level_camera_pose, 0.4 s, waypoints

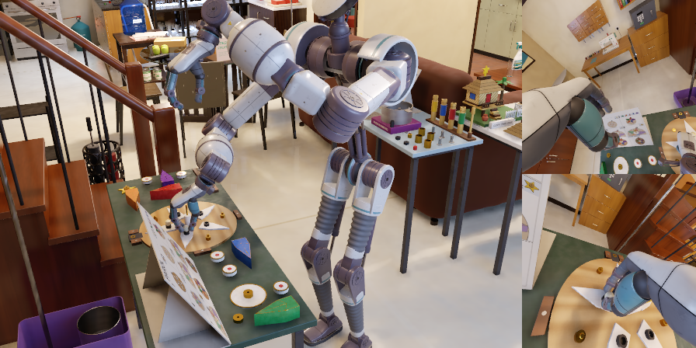R -300 970 1600, 0 100 -1, -100 0 8, 12, tips 22 42 153, 30 76 155, 5 75 155. L -227 448 1440, 0 100 1, 77 -1 64, 50, tips 22 -23 153, 30 -93 155, 6 -93 154. Camera 1819, -1 43 90, 100 3 0
R425743650500600499400500508012t500500500i500500500m500500500 L443612610500600501577499564050t500500500i500500500m500500500

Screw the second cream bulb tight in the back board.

R425743650500600499400500492018t500496499i500504499m500505500 L443612610500600500577500564051t500501501i500499499m500500501
